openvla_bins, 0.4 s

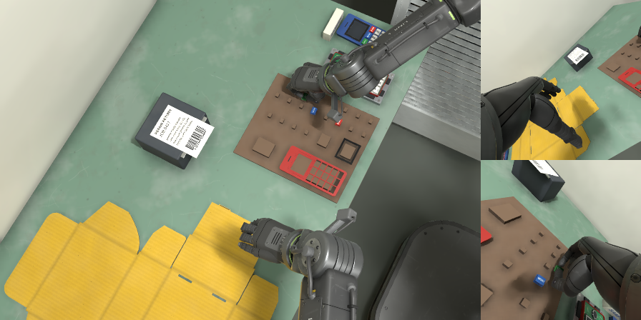R 140 -139 1282, 8 29 95, -89 -40 20, 1, tips 14 28 91, 15 47 92, 5 37 57, -9 34 51, -18 33 47. L 63 138 1002, 10 30 95, 88 43 -22, 81, tips 13 10 103, 18 -89 104, 3 -90 105, -11 -90 102, -24 -88 86. Camera 2010, -9 -30 -95

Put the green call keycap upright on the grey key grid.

147 115 110 126 138 132 0 128 128 128 128 128 128 128 128 128 128 128 128 128 128 128 128 128 128 128 128 128 255 128 128 128 128 128 128 128 128 128 128 128 128 128 128 128
